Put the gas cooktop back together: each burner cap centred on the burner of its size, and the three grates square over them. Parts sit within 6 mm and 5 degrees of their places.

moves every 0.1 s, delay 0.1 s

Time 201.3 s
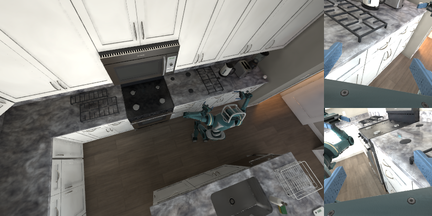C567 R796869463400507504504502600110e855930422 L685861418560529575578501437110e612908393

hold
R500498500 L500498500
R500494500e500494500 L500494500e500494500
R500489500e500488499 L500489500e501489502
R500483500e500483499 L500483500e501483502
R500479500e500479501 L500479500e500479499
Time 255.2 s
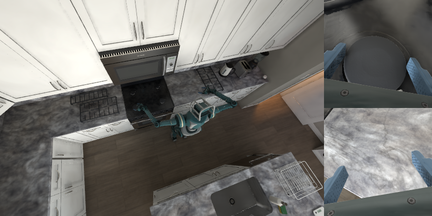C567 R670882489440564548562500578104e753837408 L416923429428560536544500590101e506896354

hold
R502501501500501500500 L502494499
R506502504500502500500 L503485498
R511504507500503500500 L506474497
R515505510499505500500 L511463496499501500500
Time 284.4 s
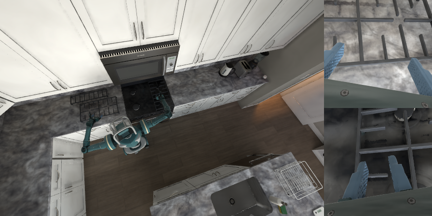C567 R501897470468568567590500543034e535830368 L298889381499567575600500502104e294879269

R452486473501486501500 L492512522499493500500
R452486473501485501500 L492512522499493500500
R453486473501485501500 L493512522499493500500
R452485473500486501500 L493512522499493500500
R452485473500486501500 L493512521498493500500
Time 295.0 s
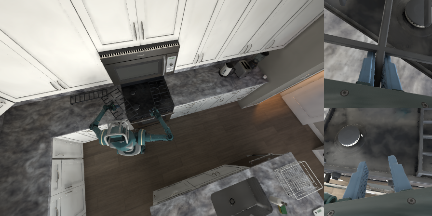C567 R484879398459564564584500554034e539841295 L364902423555571543562499421011e294891342

B494521431
L498486500503500497500 B494519437
L498486500 B495517443
B495514451
B496512460
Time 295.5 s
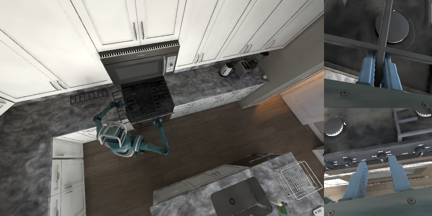C567 R499879370478564573596500529034e522841253 L391902427565571526537500407011e302891370

B497509471
B498505482
L498486500502499497500 B499502492
hold
hold
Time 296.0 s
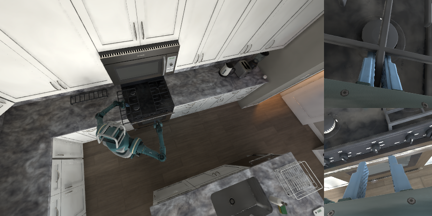C567 R502879361484564575598500521034e517841245 L398902426566572522530501405011e305891375

L501491503501500498500
L505492509501501498500
L510489518
L514484526503499495500
L516484532
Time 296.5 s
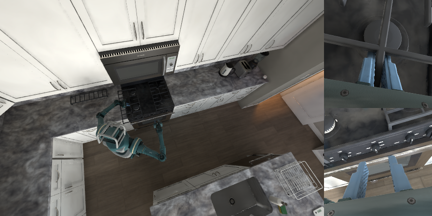C567 R502879361484564575598500522034e518841245 L401904432566573519528500404011e312891379

L518487535
L516491538
L513497537
L507504534503498496500
L502507530
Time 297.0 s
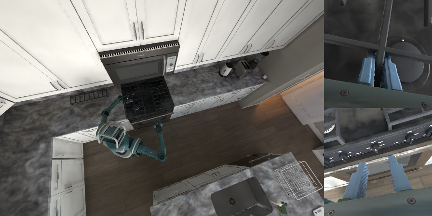C567 R502879361484564575598500521034e517841245 L409908450566572519528499404011e325889385

L499507524
L498504520
L499498515
L499493510
L500487505502499496500
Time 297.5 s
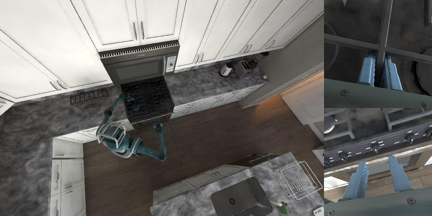C567 R502879362484565575598500521034e517841245 L409920462566572520529500404011e334888387

hold
hold
L500485501502500495500
L501489503502500494500
L500492502
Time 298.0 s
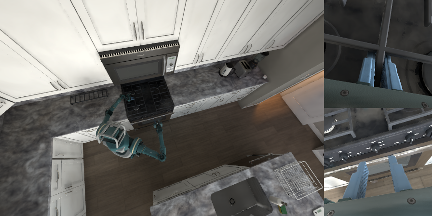C567 R502879361484564575598500522034e517841245 L409922464567571520530499404011e335888387

L499492499
L496488496
L495485493
L495484493
L496486494
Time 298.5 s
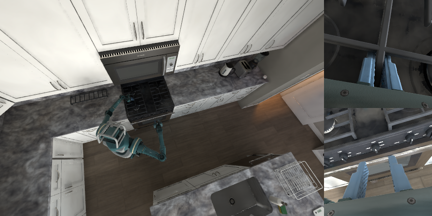C567 R502879362484565575598500522034e518842245 L408925463568570521531499405011e334890386

L497490496
L497492498501500497500
L496493498
L495494498
L495495498
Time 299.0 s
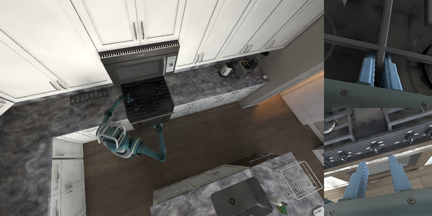C567 R502879361484564575598500521034e517841245 L407926461568570521530499405011e332892385

hold
hold
L497502499500500500523
hold
hold
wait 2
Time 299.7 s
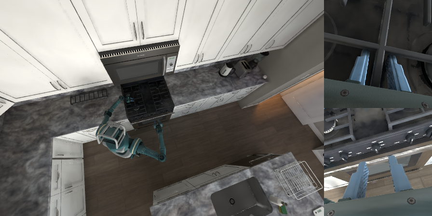C567 R502879361484564575598500522034e517841245 L406926461568570522530500405034e332892385

hold
R504500499500502500500 L496504497
R511502497500505500500 L491502496
R520505494500509500500 L486496496
R530508492499513500500 L484490496
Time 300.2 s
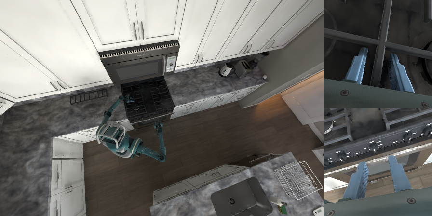C567 R504880360486564575598500518034e517840244 L405926460568570521530500405034e330892384

R536509490499516501500 L486481496e486499498
R539509489500518501500 L489472497
R540510488500518500500 L490466496500499500500
R539510488499518500500 L490463494
R539509488499518500500 L487467490500498499500
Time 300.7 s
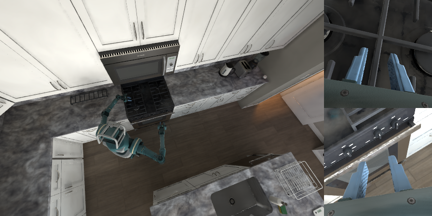C567 R526885355511565575599501485034e513830241 L397912458568570522531500405034e320889384

R539510488499518500500 L483471486500497499500
R540510488499518500500 L479476481500496499500
R540510488499518501500 L477480477500496499500
R539509487499519501500 L476483476500496498500
R539510487499519500500 L476485476500495498500
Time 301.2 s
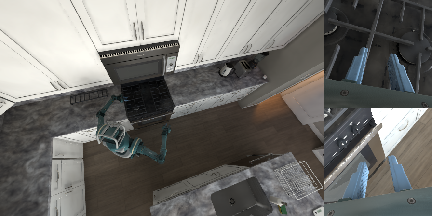C567 R546890349533566568590501456034e514832242 L388899449567569527537500407034e308887379

R539510487500518500500 L476486476500495499500
R540510487500518500500 L475485475500495499500e468492480
R539510486499518500500 L475485475500495498500
R538510486499518500500 L475486476500495498500
R538510486499518500500 L475485476500495498500
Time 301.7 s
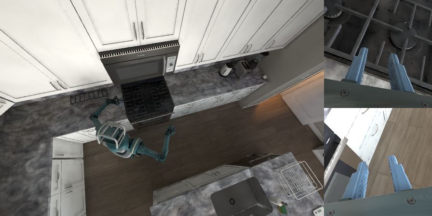C567 R567896342553567552569501428034e517840244 L375890435566567534546500411034e289883368

R539510486499518500500 L474485476501495499500
R537509486499518500500 L476487477501495499500e469467471
R534508488499517500500 L481488480500496499500e480485475
R529507490499514500500 L485490485500497499500e492506482
R522505492500510499500 L488493489500498499500
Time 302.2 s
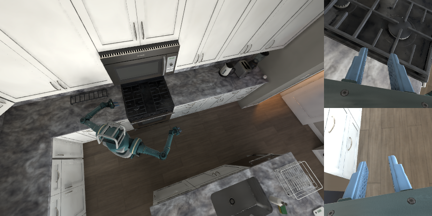C567 R588901335566568531541501409034e520853251 L363882422564565541554501416034e273869353

R514503494500507499500 L492496493
R506501498 L496499498500499500500
hold
hold
hold
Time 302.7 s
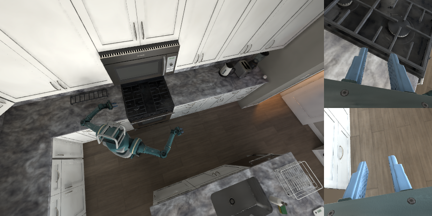C567 R595903332570568523531500405034e521859254 L360881418564564543556501417034e273875349

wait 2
L500501500
L499503500
L499505500
hold
L500501500
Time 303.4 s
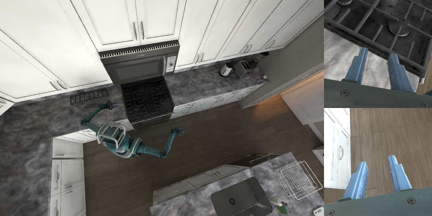C567 R594903333570568523531500405034e521859254 L360882418564564543555500417034e273876348

hold
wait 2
B499504506
B496509516
B493514527
B491518537
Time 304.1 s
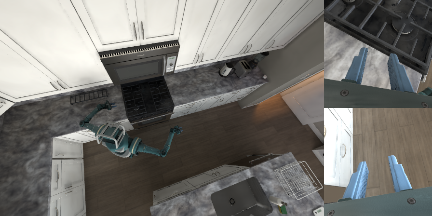C567 R590903339569568525534500406034e520859257 L353882417562564545558501419034e270876346

B490522545
B488526553
B486529559
B484531564
B483533569
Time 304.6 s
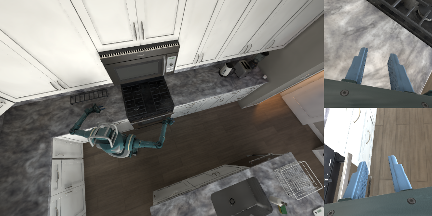C567 R561903376563568538552500414034e509859279 L312882406552564556573500432034e247876322

B482534571
B482535572
B482535572
B483534570
B484532565
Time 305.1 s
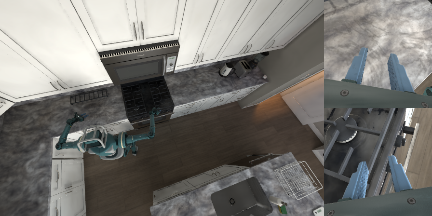C567 R508903415550568554573500432034e485859309 L261882377535564568589500454034e221876278

B486529560
B487526554
B489523547
B491519538
B494514530
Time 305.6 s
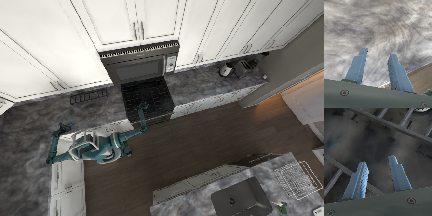C567 R462903435538568563586500448034e460859327 L229882346520564574596500473034e210876239

B496509520
B498505509
B501503505
B504505512
B507510524
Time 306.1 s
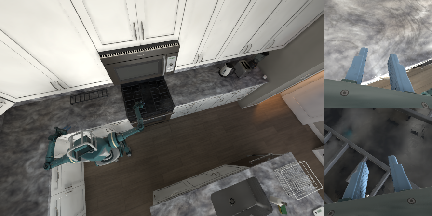C567 R449903440534568565589500453034e452859332 L221882337516564575598501479034e208876227

B510516536
B513521546
B515525554
B517528562
B518530568
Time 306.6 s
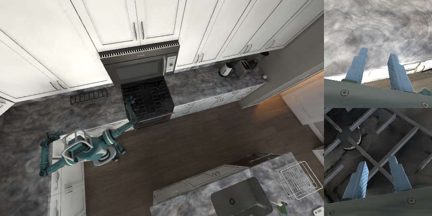C567 R406903458523568570595500469034e429859350 L198882319503564577600501496034e203876210

B520532573
B520533575
B521535577
B520534575
B520533574
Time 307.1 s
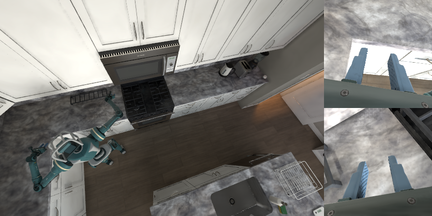C567 R326903472502568573600500497034e381859374 L166882280481564575597500524034e202876178

B518531570
B517528563
B515524556
B513520547
B511516537
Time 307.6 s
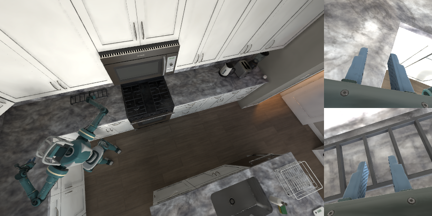C567 R257903465485568572598500521034e332859384 L148882240464564568588500547034e209876149

B508512526
B504506515
hold
hold
hold
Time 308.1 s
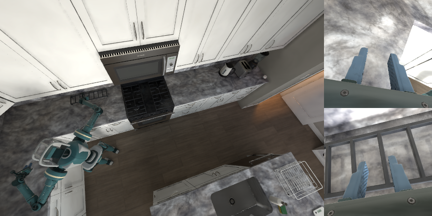C567 R239903460479568571596500528034e315859385 L146882228459564565585500553034e213876139

hold
hold
hold
R499506507500500500510
R498513514
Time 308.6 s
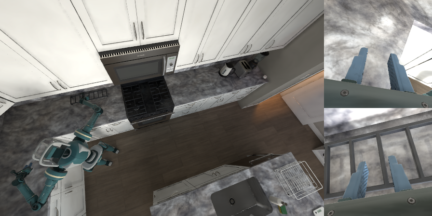C567 R239903461479568570596500528034e315859385 L146882228459564565585500553034e213876140

R496522521
R496527526
R496528522
R497525515500501500500
R498521508
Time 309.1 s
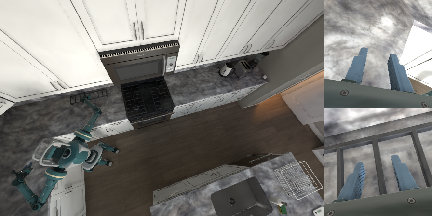C567 R237917473480568570596500527044e304872385 L146882228459564565585500553034e213876140

R499516504
R500509502
hold
hold
hold
R500500500500500500460
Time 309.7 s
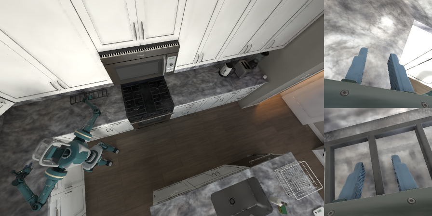C567 R236922474480568570596500527044e302874385 L146882228459564565585500553034e213876140

R500500500500500500460
R500500500500500500461
hold
hold
hold
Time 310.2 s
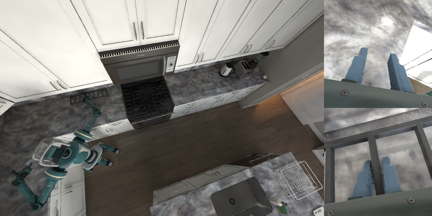C567 R236922474480568570596500527012e302874385 L146882228459564565585500553034e213876140

hold
hold
R501495500
R501485500
R501472500500500500500
R500457500
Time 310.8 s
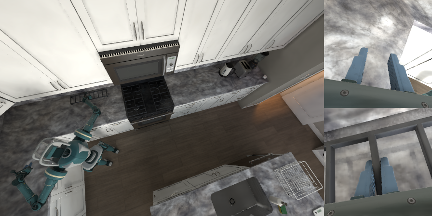C567 R237921474480569569596500527011e303874385 L146882229459564565585501553034e213876140

R498448497502499501500
R498445489502496501500
R496457479501492501500
R493473468501487501500
R491487458501483501500
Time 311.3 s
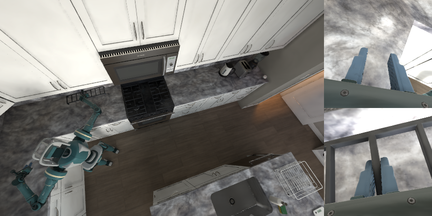C567 R235901468474569568593500536011e308865386 L146882229459564565585501553034e213876140

R491491455501483501500
R491491455500483500500
R490491457500484500500
R490491458501483501500
R491491458501483501500
